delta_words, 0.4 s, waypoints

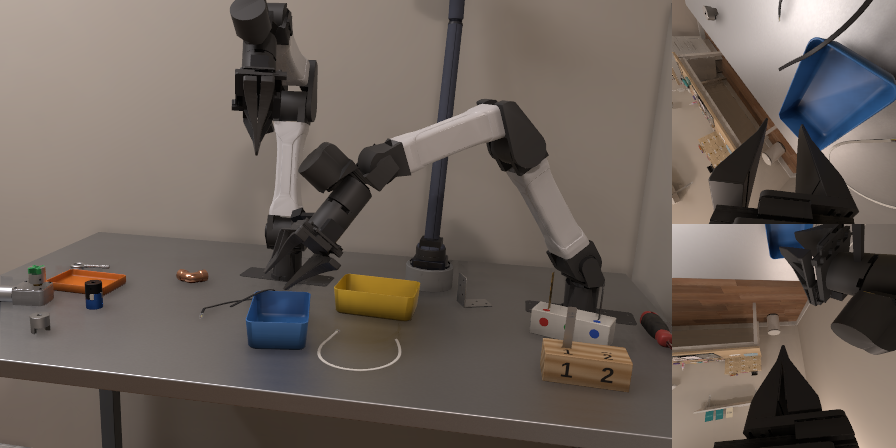R -123 120 1032, 7 72 -69, 99 3 12, 0. L -84 329 1018, -58 72 -38, 75 66 10, 41. Camera 434, 1 23 97, 100 -3 0

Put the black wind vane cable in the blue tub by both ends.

R right 0 L right 0 tipaway 0 close 41
